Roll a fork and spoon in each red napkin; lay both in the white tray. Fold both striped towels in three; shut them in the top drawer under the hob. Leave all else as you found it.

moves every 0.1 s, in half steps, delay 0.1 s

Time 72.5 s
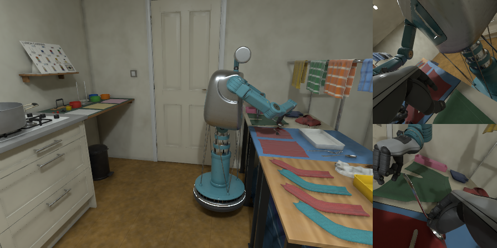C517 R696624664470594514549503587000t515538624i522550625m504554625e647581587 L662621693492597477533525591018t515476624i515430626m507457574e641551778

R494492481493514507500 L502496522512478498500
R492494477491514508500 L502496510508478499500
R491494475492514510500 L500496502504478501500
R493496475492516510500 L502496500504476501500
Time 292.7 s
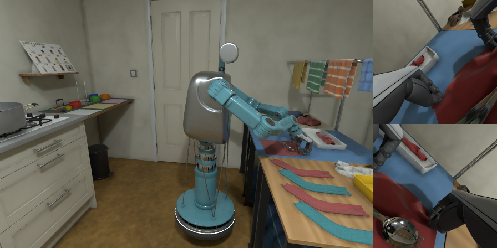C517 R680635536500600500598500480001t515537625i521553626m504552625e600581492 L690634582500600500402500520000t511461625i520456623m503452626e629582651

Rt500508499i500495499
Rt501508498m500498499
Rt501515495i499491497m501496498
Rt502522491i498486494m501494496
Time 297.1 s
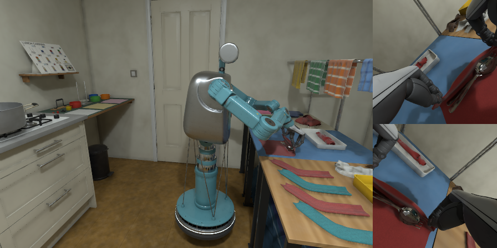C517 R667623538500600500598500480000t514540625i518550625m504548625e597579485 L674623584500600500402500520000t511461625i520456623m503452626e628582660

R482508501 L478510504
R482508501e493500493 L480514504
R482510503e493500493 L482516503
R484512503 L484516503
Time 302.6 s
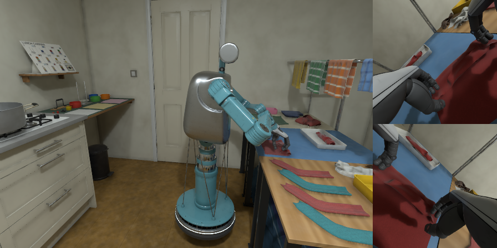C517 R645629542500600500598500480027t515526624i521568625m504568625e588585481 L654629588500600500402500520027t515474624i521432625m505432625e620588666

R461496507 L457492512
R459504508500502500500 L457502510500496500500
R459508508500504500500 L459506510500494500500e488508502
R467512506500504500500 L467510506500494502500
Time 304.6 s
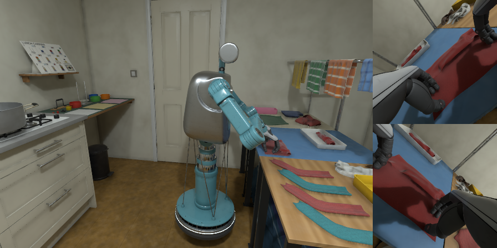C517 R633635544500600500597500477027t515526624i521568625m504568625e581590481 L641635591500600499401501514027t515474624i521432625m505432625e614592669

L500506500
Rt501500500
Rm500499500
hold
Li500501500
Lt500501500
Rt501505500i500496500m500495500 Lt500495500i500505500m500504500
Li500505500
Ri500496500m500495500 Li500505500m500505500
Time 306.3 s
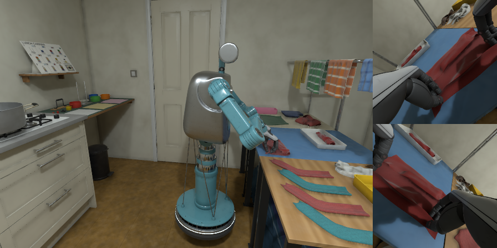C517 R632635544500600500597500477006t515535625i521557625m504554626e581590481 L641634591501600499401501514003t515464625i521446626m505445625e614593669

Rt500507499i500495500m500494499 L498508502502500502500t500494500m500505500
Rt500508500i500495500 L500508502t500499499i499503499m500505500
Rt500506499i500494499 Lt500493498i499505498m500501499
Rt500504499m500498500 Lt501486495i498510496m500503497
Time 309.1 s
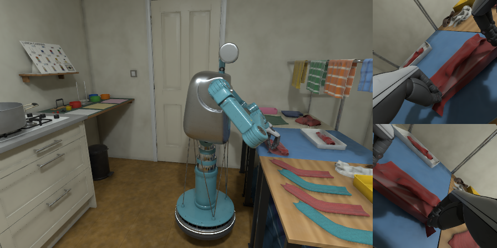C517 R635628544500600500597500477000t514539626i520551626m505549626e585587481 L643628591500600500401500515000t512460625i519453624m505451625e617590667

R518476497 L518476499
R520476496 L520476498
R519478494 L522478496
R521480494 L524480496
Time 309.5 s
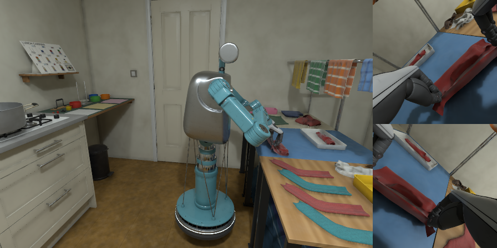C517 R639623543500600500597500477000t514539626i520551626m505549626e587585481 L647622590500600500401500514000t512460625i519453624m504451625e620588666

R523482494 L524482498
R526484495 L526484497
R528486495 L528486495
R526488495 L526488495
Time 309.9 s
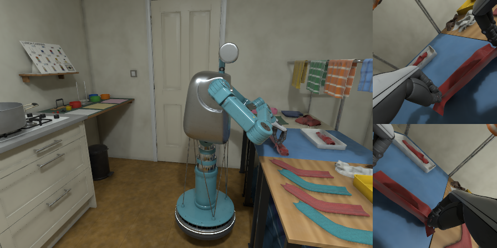C517 R644619542500600500597500477000t514539626i520551626m505549626e590583481 L652618589500600500401500514000t512460625i519453624m504451625e623586665

R523490494 L524490498
R517492495 L520494498
R513496496e508490499 L514496497
L508498499
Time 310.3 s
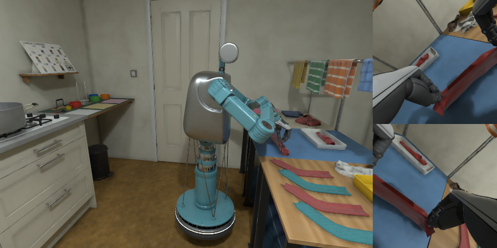C517 R648616541500600500597500477000t514539626i520551626m505549626e592581482 L657616588500600500401500514000t512460625i519453624m504451625e624584663

hold
hold
hold
hold
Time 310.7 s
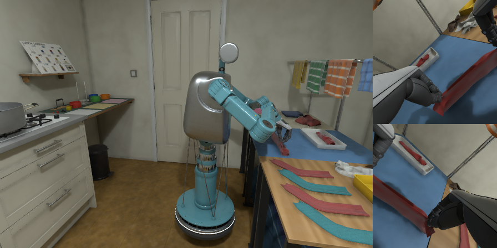C517 R649616541500600500597500477000t514539626i520551626m505549626e593580482 L657616588500600500401500514000t512460625i519453624m504451625e625584663

hold
hold
R504496499 L502496502
R508492499 L506492501
R511486496 L510486500
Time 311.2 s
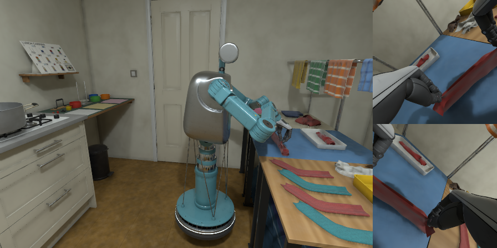C517 R650616541500600500597500477000t514539626i520551626m505549626e593580482 L658615588500600500401500514000t512460625i519453624m504451625e625584663

R513482496 L514482497
R519482494 L520480496
R524482496 L524482498
R528488495 L528490497e512484498
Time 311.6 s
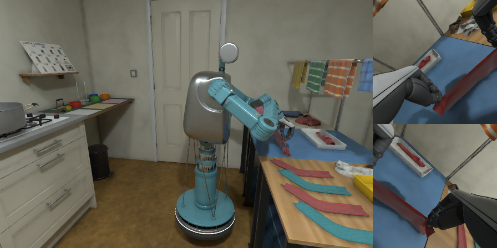C517 R653612540500600500597500477000t514539626i520551626m505549626e595579482 L661612587500600500401500514000t512460625i519453624m504451625e627582662

R529494493 L530496497
R531500492 L532502496
R531506492 L531506494
R531510492 L530510495
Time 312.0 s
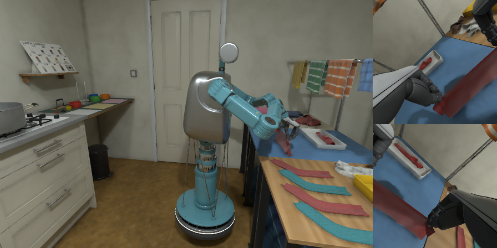C517 R659611539500600500597500477000t514539626i520551626m505549626e597577483 L667611586500600500401500514000t512460625i519453624m504451625e629580661

R530510495 L530512497
R530512495 L530512497
R530514495 L530514497
R527518493 L528518497
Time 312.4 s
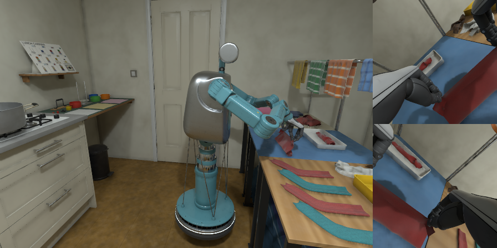C517 R665614538500600500597500477000t514539626i520551626m505549626e598577485 L673614585500600500401500514000t512460625i519453624m504451625e629580659

R525520493 L524520498
R521524494 L522522496
R519526494 L520526496
R519528494e503500506 L520528498
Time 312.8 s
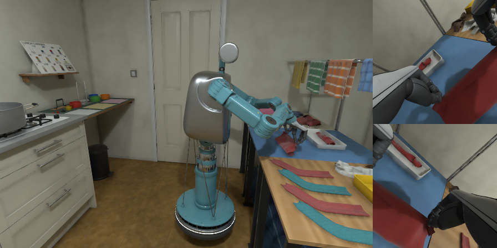C517 R670618537500600500597500477000t514539626i520551626m505549626e599577487 L678618584500600500401500514000t512460625i519453624m504451625e629580657

R518528497 L518528499
R515528495 L516528499
R513530496 L514530499
R511528496 L510528500
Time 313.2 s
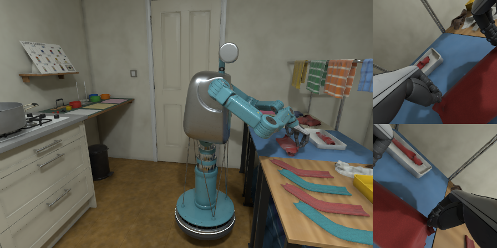C517 R674623536500600500597500477000t514539626i520551626m505549626e599578488 L682623584500600500401500514000t512460625i519453624m504451625e629581655

R510526498 L508526501
R508522497 L506522501
R504516497 L504516501
R502510498
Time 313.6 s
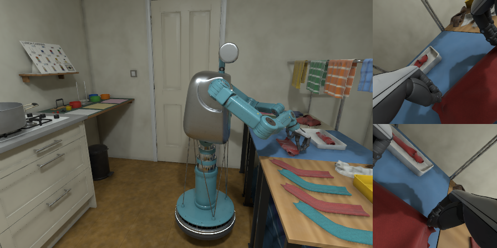C517 R676628536500600500597500477000t514539626i520551626m505549626e599580490 L683628583500600500401500514000t512460625i519453624m504451625e628583654

hold
L500502500
hold
hold
hold
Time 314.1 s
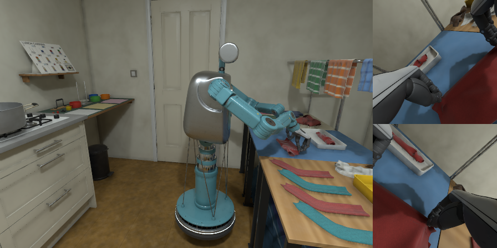C517 R676629536500600500597500477000t514539626i520551626m505549626e599580490 L683629583500600500401500514000t512460625i519453624m504451625e628583654

R502500498 L504500501
R506500497 L510500500
R512500498 L514500499
R516500497 L518500499
R517500495 L520498498
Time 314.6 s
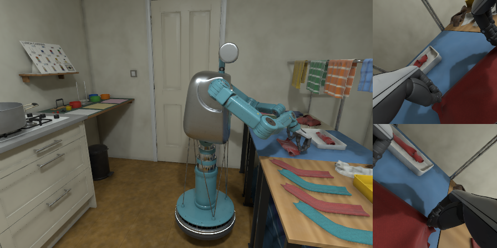C517 R677629536500600500597500477000t514539626i520551626m505549626e600580491 L685629583500600500401500514000t512460625i519453624m504451625e628583653

R517500495 L520498498
R517498495 L518500497e509490494
R517498495 L518500499
R514500497 L516500499
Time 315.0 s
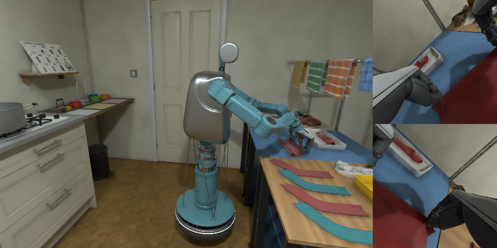C517 R681628535500600500597500477000t514539626i520551626m505549626e601579492 L689628582500600500401500514000t512460625i519453624m504451625e630581651

R510500498 L512500500
hold
hold
hold
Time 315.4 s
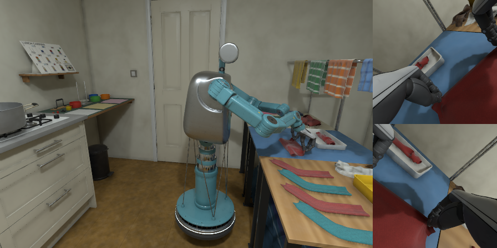C517 R683628535500600500597500477000t514539626i520551626m505549626e603579493 L691628582500600500401500514000t512460625i519453624m504451625e631580650

hold
hold
R498508498 L498506500
R498512498 L498512500
R496516499 L496516503
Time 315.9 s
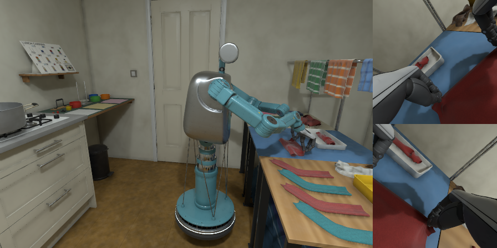C517 R683629535500600500597500477000t514539626i520551626m505549626e602579493 L691629582500600500401500514000t512460625i519453624m504451625e631580650

R496514501 L496516503
R496514501 L496516503
R496514499 L496514503
hold
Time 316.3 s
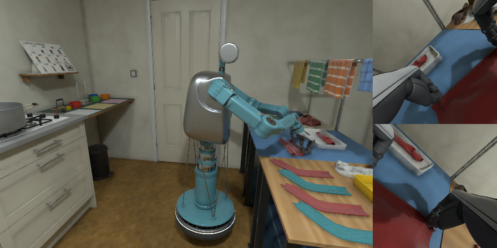C517 R682632535500600500597500477000t514539626i520551626m505549626e602580493 L690632582500600500401500514000t512460625i519453624m504451625e630582650

hold
hold
R502500500t502520492i500488495m500494496 L502502502t505482493i500509496m500504498
R504500499t501508496i500499498m500504498 L504500501t504494497i501499499m500495499
R506498499t501494499i500511500m500516501 L506498501t503508499i501486501m500487500
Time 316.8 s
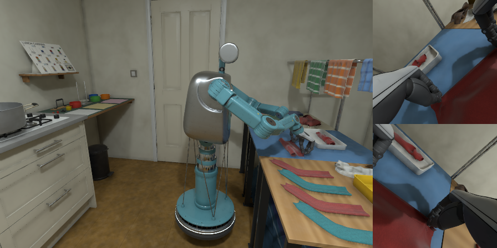C517 R682633535500600500597500477000t515539625i522551626m504549626e601581494 L690633582500600500401500514000t512460625i519453624m504451625e629582650

R506498499t500488499i499513499m500513500 L506498499t503514500i501485501m500487500
R506498499t500485500i499515500m500514500 L506498499i501483501m500486501
R504498501t500491500i500508500m500507499 L504498497m500493500
R502498502t500497500m500504500 Lt500503500i501495500m500496500
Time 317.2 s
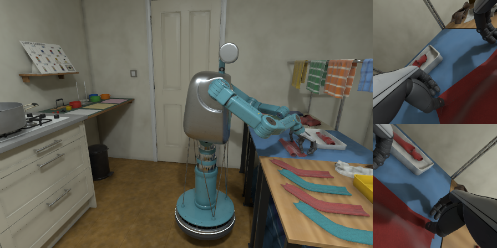C517 R683632534500600500597500477022t515528624i521565625m504564625e602580494 L692632582500600500401500514021t515472624i521436626m504435625e630582649

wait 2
R500500500
hold
R500494500t500494500i500506500m500505500 L500496500t500505500i500494500m500495500
R500484500t500489500i500511500m500511500 L500486500t500509500i500491500m500491500
R500468502t500485500i500515500m500515500e507482493 L502474500
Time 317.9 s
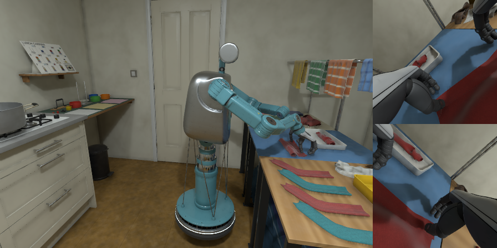C517 R683632535500600500597500477026t515526624i521567625m504568626e602580494 L692632582500600500401500514026t515474624i521433625m504433625e630582649

R499456504 L500464500
R490454510 L494462503
R477460517 L485464505
R466470525 L475470507
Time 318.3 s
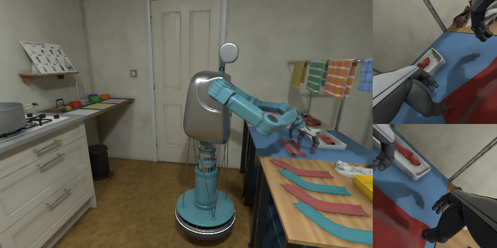C517 R683624536500600500597500477055t515512624i521582625m504582626e603577493 L691625582500600500401500515042t515482624i521425625m504425625e631580650

R460480528 L467476506
R460488528500494500500 L463484507
R464496523500486502500 L461490507500504500500
R469500518500482502500 L458498506500508500500e493502528
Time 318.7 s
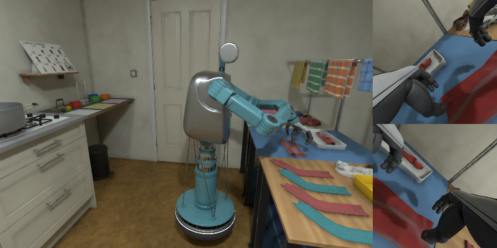C517 R675619541501600500598499478056t515511624i521582625m504582626e602577491 L685620584500600500401500514042t515482624i521425625m504424625e630580654

R472502515500480500500 L457502508500512500500
R478502512500482500500 L463502507500512502500
R483504507500486500500 L470502505500510502500
R491502504500490500500 L482502503500506500500
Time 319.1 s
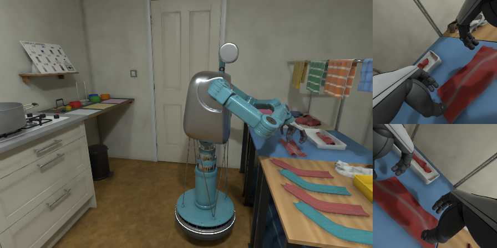C517 R669619544500600500600500491056t515511624i521582625m504582626e600578488 L676620585500600500402500522042t515482624i521425625m504424625e628580660

L492502501500504500500
hold
R500500500
hold
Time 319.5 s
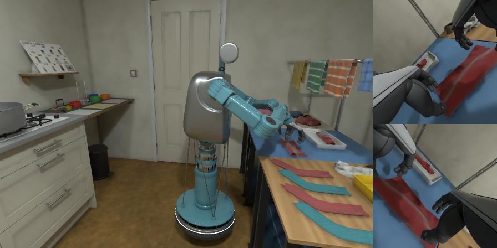C517 R668619545500600500600500496056t515511624i521582625m504582626e599578487 L674620586500600500403500525042t515482624i521425625m504424625e628581662

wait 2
R500510502500500502500t500501500i500499500m500498500e502498500 L498510498t500501500i500499500m500499500
R499522504e503502504 L493522497500498502500
R497526507 L491530498
R497526507500500502500t500501500i500499500 L493528497500498502500
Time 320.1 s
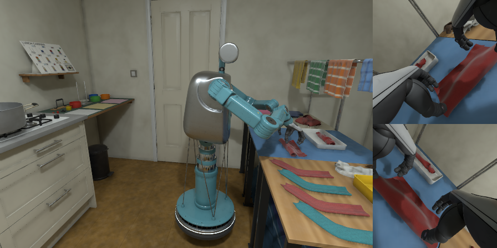C517 R668621545500600500600500496055t515512624i521582625m504581626e599578487 L673622585500600500403500524043t515482624i521424625m504424625e627582661

R497524507 L493528497
R499522506 L493526497
R499514504 L495516497
R498506502 L498506498
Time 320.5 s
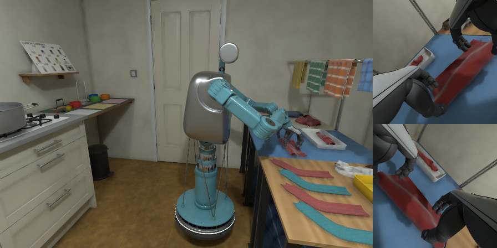C517 R667627547499600500600501496053t515513624i521581625m504581626e598580489 L672628585499600500403499524044t515483624i521424625m504424625e625584661

hold
hold
hold
R500504500 L500504500
R502510500 L500508500
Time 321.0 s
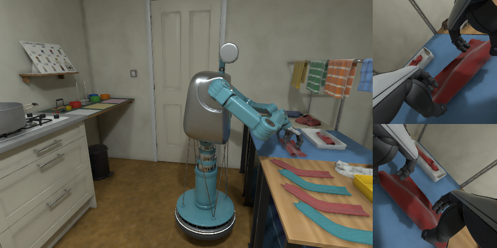C517 R667627547499600500600501496053t515513624i521581625m504581626e598581489 L672629585499600500403499524044t515483624i521424625m504424625e625585660

R500514500 L500510500
R500514500 L500510500
R500514500 L500510500
R500512500 L500510500
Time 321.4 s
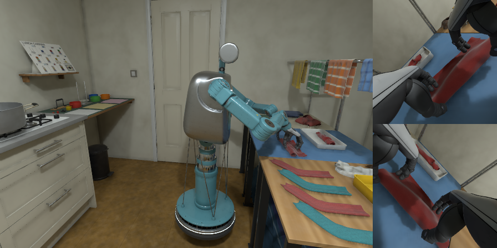C517 R667630547499600500600501496053t515513624i521581625m504581626e598582490 L672631585499600500403499523044t515483624i521424625m504423625e625586660

R500512500 L500510500
R500514500 L500512500
R500514500 L500512500
R500512500 L500510500
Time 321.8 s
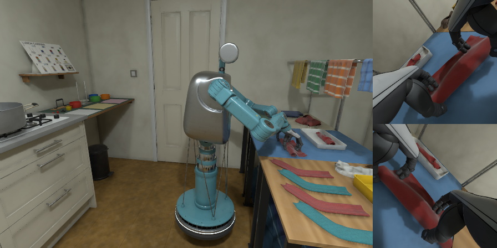C517 R667633547499600500600501496053t515513624i521581625m504581626e597583490 L672633585499600500403499524044t515483624i521424625m504424625e624586660

L500506500
hold
R500500500
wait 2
Rt500505500i500495500m500494500 Lt500495500i500505500m500505500
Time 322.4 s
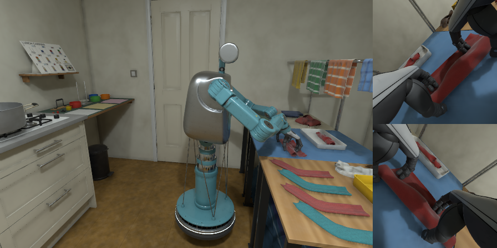C517 R667634547499600500600501496053t515513624i521581625m504581626e597584490 L672634585499600500403499524044t515483624i521424625m504424625e624587660

hold
Rt500505500i500495500 Lt500495500i500505500
Rt500504500i500495500m500494500 Lt500496500i500505500m500505500
Rt500504500i500495500m500494500 Lt500496500i500505500m500505500
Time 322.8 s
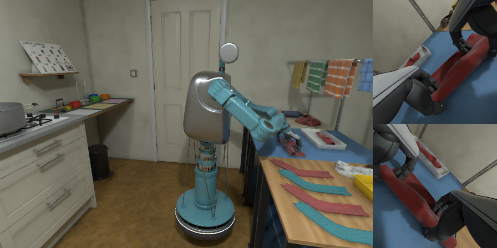C517 R667634547499600500600501496043t515517624i521576625m504575626e597584490 L672634585499600500403499524034t515478624i521429626m504428625e624587660

Rt500504500i500495500m500494500 Lt500496500i500506500
Rt500504500i500495500m500494500 Lt500496500i500506500m500505500
Rt500504500i500495500m500494500 Lt500496500i500506500m500505500
Rt500504500i500495500m500494500 Lt500496500i500506500
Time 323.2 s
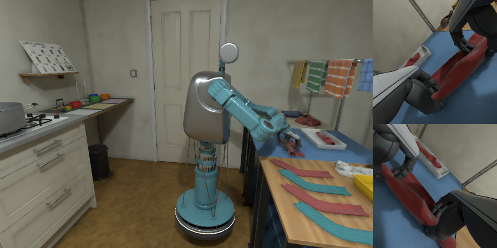C517 R667634547499600500600501496033t515521624i521570625m504568626e597584490 L672634585499600500403499524024t515474624i521435626m504434625e624587660

Rt500505500i500495500m500494500 Lt500496500i500506500m500505500
Rt500505500i500495500m500494500 Lt500495500i500506500m500505500
Rt500505500i500495500m500494499 Lt500495500i500507499m500505500
Rt500506500i500494500m500493499 Lt500494500i499508499m500505500
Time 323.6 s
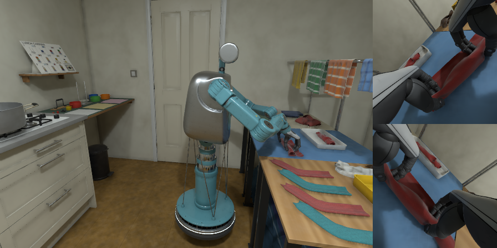C517 R667634547499600500600501496024t515525625i521565626m504562626e597584490 L672634585499600500403499523015t515470625i522441626m504440625e624587660

Rt500507500i500494500m500493499 Lt500493499i499508499m500505500
Rt500503499i500494499m500493499 Lt500494499i499505499m500505500
Ri500493499m500498499 Lt500497499i500502499m500506500
Ri500493500 Lm500506500
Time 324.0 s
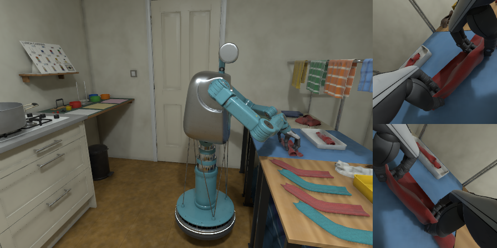C517 R667634547499600500600501496019t515525625i521560626m504558627e597583490 L672634584499600500403499523010t515469625i521444627m504445626e624587660

Lm500507499
Ri500493499 Lt500496499i500503499m500503499
Ri500492499 L500502500500498502500t500490498i500506498m501503498
Ri500495498m500498499 Lt501485496i499509497m501504497
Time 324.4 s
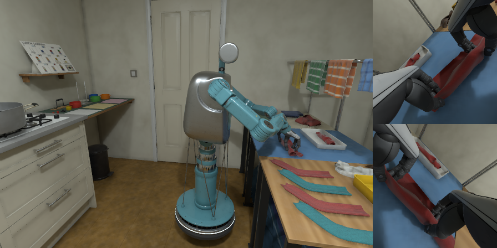C517 R667634547499600500600501496018t514524625i522556626m504558626e597583490 L672634584499600500403499524009t515470625i521445626m503448626e624587660

Rt501510499i499493498m500497499 Lt501481495i499510497m501506497
Rt502515497i499491496m500495498 Li499510496
Rt502517496i499490496m500495498
Rt502516496m500494498 Li499511496m500507497
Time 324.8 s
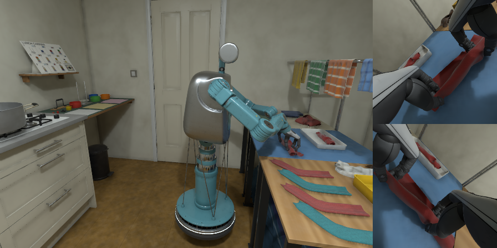C517 R667634547499600500600501496013t514527624i522552626m504558626e597583490 L672634584498600500403498523007t515468625i522445626m504447626e624587660

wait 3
Lt501482495
Ri498491497
Rm501494498
Li499512496
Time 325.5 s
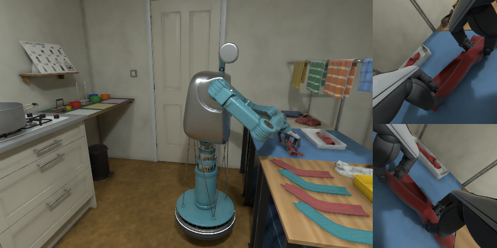C517 R667634547499600500600501496011t513528624i522552625m504557626e597583490 L672634584498600500403498523006t515468625i522445626m504447626e624587660

Rt503515496i499490496 Lm501508497
Rm500494497
hold
Rt504516496 Lt501481494
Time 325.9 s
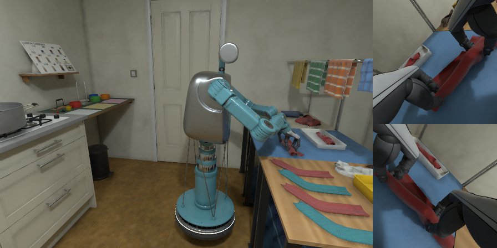C517 R667633547499600500600501496011t512528624i521551626m504556626e597583490 L672634584498600500403498523006t515468626i522446626m504448627e624587660

Lm500508496
hold
hold
Li498512495
hold
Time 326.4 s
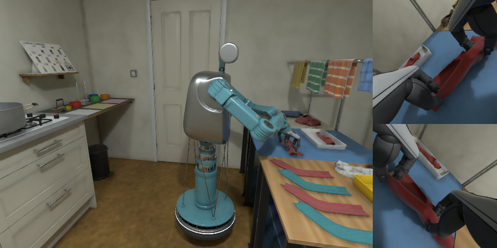C517 R667633547499600500600501496010t512528624i521551625m504556625e597583490 L672634584498600500403498523006t515468626i522446626m503448627e624587660

hold
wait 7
R500500498 L500496502
R500494498 L500490502
R500486498 L502482500
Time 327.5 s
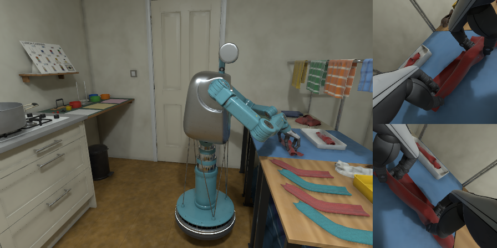C517 R667633547499600500600501496009t512529624i521550625m504556625e597583490 L672633585498600500403498523006t515468625i522446626m503448626e624587660

R502476500 L502476500
R502470500 L502470500e511484502
R502466500 L502466500e513482504
R504464499 L502464500
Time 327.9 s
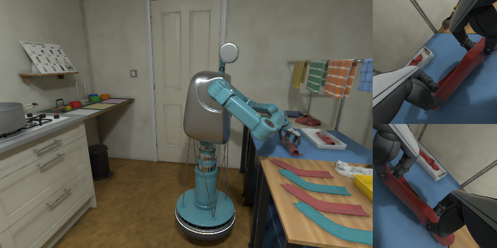C517 R667628547499600500600501496009t512529624i521550625m504556625e598582490 L672628585498600500403498523006t514468625i522447626m503448626e625585660

R504466499m500495498 L502466498
R502466502 L502466500
R502466500e511480496 L502466498
R502466500 L502466500
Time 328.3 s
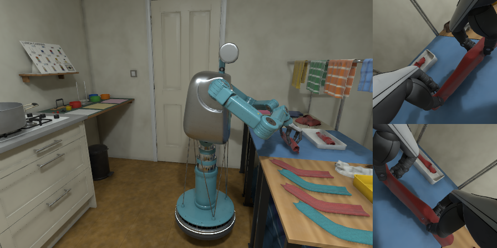C517 R668621547499600500600501496008t512529624i521550625m504555625e599579489 L672621585498600500403498523005t514468625i522447626m503449626e627582660

R502468500 L502466498
R502470502 L502470500
R502472500i499491497 L502472500
R500478500 L500478500
